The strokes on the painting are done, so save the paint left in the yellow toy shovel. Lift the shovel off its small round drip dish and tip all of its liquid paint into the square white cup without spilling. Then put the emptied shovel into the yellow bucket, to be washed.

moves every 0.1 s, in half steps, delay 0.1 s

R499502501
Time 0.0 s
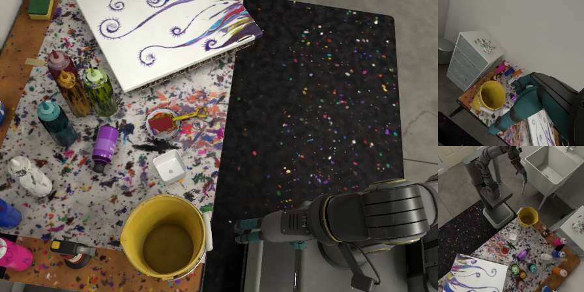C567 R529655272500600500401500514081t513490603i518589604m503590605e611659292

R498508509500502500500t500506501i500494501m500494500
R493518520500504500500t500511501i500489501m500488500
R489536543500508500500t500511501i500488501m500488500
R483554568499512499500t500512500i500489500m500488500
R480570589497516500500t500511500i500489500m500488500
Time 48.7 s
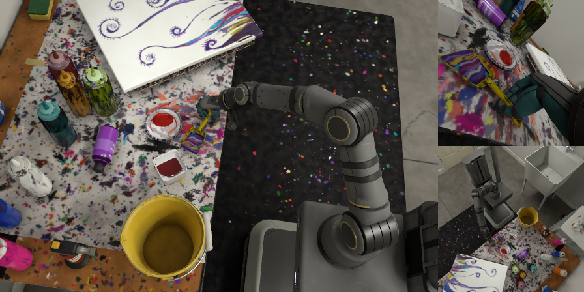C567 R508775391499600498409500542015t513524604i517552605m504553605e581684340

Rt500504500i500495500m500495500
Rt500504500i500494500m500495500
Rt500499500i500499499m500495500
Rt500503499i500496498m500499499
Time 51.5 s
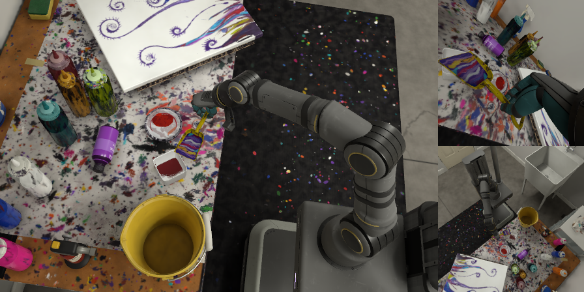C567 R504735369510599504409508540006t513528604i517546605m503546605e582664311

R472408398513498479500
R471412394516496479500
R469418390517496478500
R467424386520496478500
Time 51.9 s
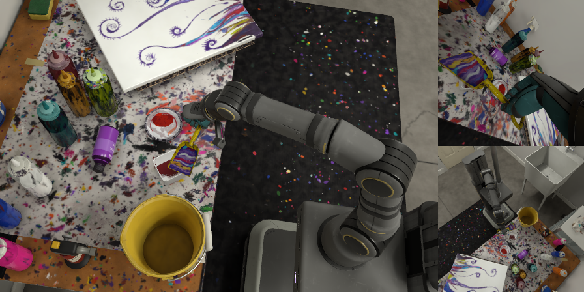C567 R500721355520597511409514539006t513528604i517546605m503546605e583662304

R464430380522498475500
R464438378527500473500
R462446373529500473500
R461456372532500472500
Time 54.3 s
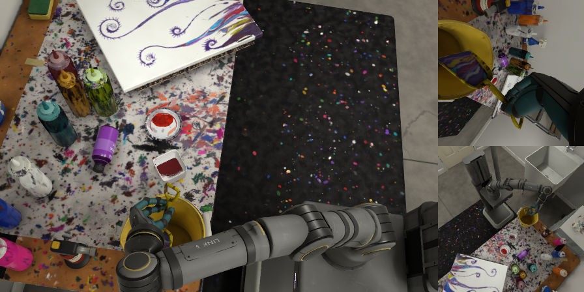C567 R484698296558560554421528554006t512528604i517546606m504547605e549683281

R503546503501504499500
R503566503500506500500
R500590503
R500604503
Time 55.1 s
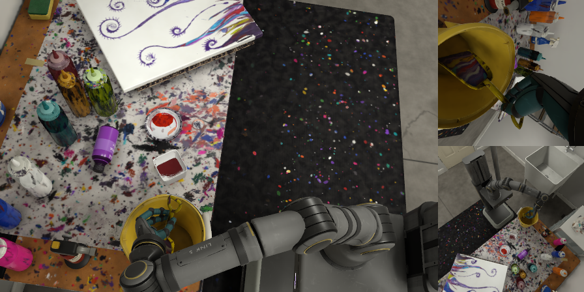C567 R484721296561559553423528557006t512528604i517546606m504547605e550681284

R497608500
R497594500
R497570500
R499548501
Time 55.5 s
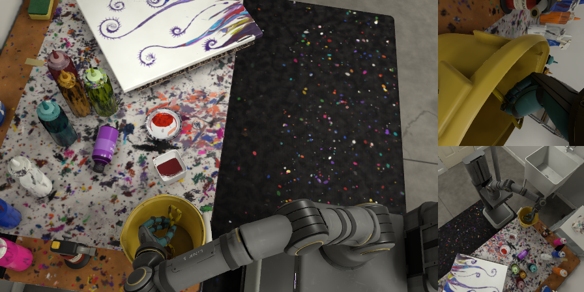C567 R483740296561559553423528557006t512528604i517546606m504547605e548685284

R499526501
hold
hold
hold
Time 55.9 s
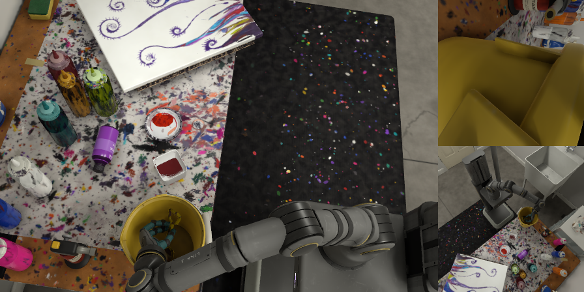C567 R483746296561560553423528557006t512528604i517546606m504547605e546686283

hold
hold
R500502500
hold
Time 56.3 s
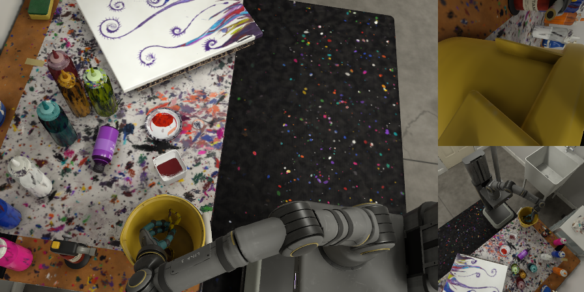C567 R483746296561560553423528557006t512528604i517546606m504547605e546686283

R500500500
Re499500507
hold
hold
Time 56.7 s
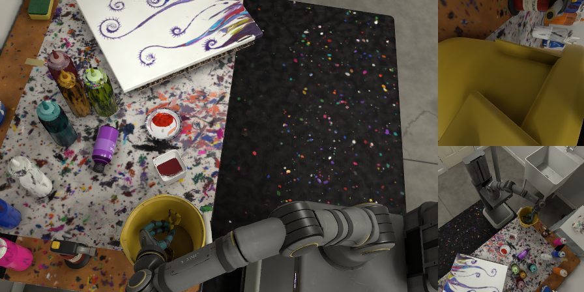C567 R483745296561560553423528557006t512528604i517546606m504547605e546686283

hold
Rt501510497i500493498m500497499
Rt500503499i500498499m500499499
Rt500499500i500501500m500501500
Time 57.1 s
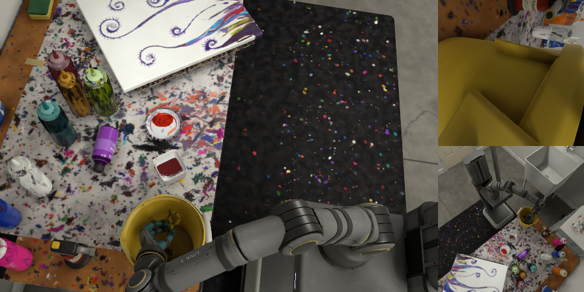C567 R483745296561560553423528557006t512528604i517547606m504547605e546687284

Rt500499500m500501500
Rt500498500i500502500m500502500
Rt500498500i500502500m500503500
Rt500495500i500507499m500507500
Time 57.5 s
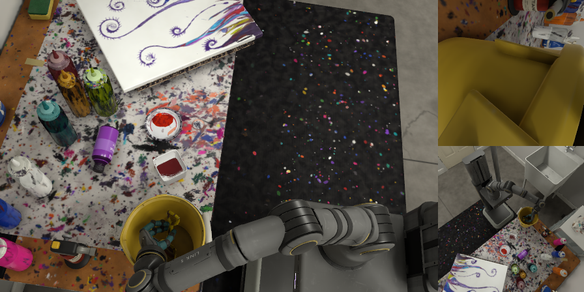C567 R483745296561560553423528557011t512525604i517549606m504549605e546687284

Rt500490500i500513499m500512500
Rt500485500i500517500m500516500
Rt500485500i501516500m500515500
Rt500491500m500510500
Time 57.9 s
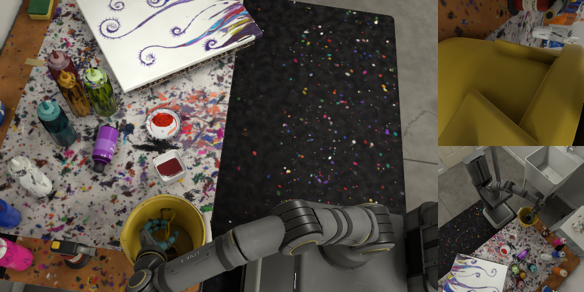C567 R483745296561560553423528557032t512516604i517561605m504560605e546687284

Rt500497500
Ri500501500
hold
hold
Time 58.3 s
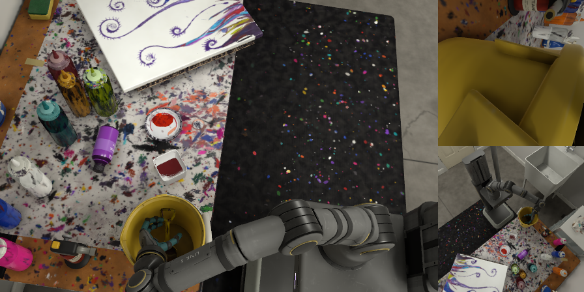C567 R483745296561560553423528557050t512508604i518571605m504570605e546687284

hold
hold
hold
R501500501
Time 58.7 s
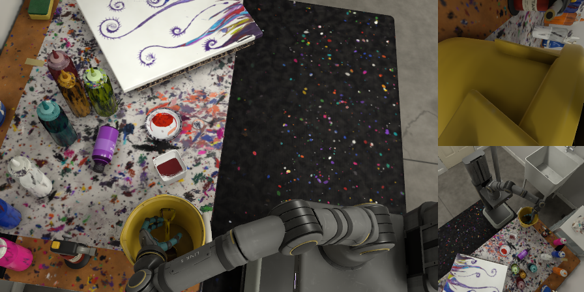C567 R483745296561560553423528557050t512508604i518571605m504570605e546687284

R501486501
R501466501
R503430503
R503398503
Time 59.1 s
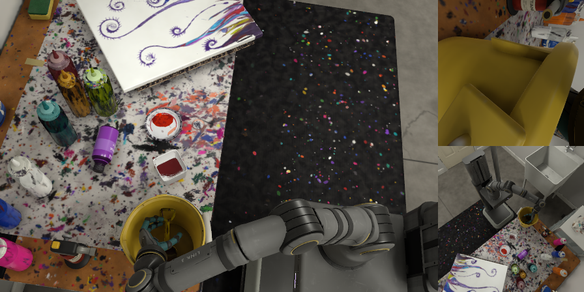C567 R483743296561560553423528557050t512508604i518571605m504570605e547686284

R504374504
R506366502
R507366504500500500500
R507372504
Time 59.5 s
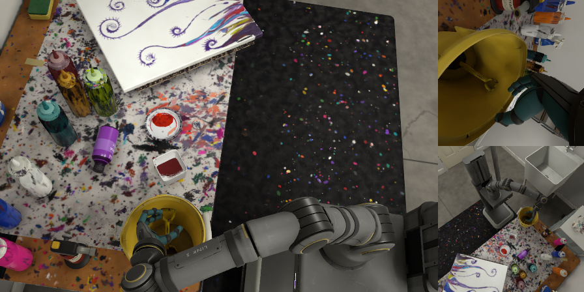C567 R484724296560560553423528557050t512508604i518570605m504570605e550681284

R504396504
R503426503
R503460503
hold
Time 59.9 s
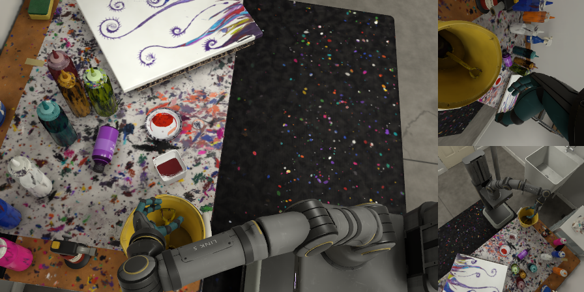C567 R484705296560560552422528557050t512508604i518570605m504570605e551681282

hold
hold
hold
hold
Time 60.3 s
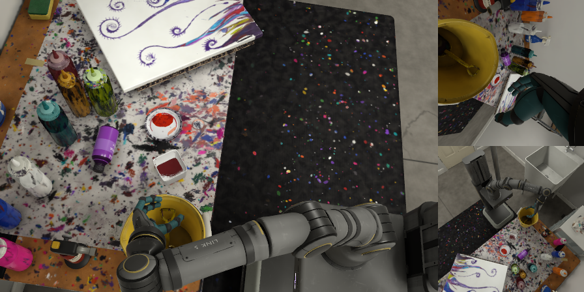C567 R485703296560560553423528557050t512508604i518570605m504570605e550681282

hold
hold
hold
hold
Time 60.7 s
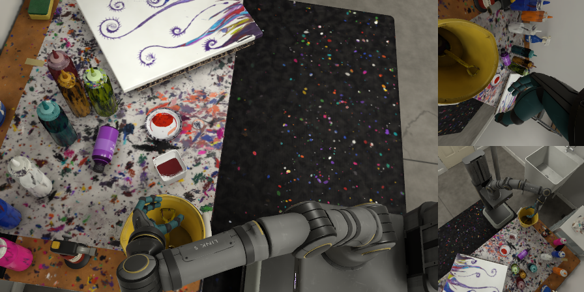C567 R485703296560560553423528557050t512508604i518570605m504570605e550681282

hold
hold
hold
hold
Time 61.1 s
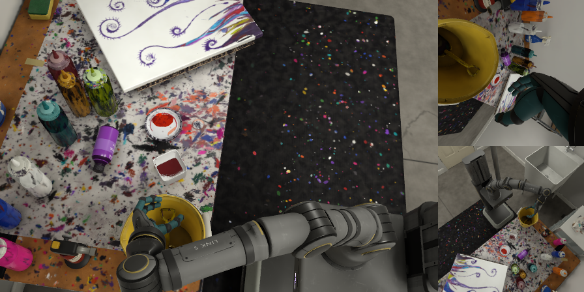C567 R485703296560560553423528557050t512508604i518570605m504570605e550681282

hold
hold
hold
hold
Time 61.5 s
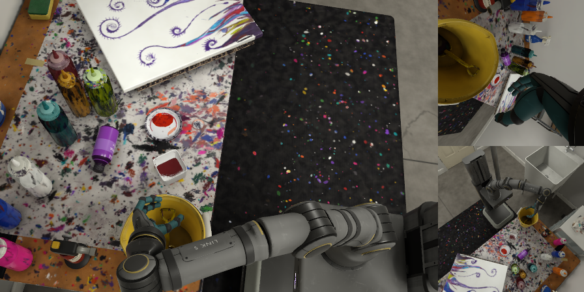C567 R485703296560560553423528557050t512508604i518570605m504570605e550681282

hold
hold
hold
hold
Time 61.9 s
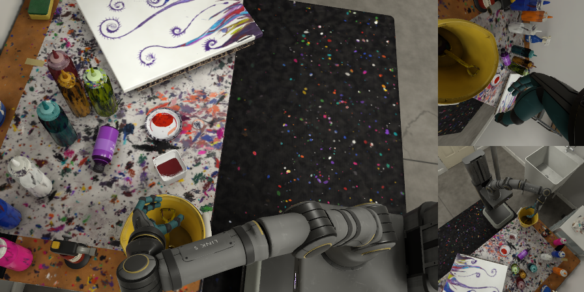C567 R485703296560560553423528557050t512508604i518570605m504570605e550681282

done
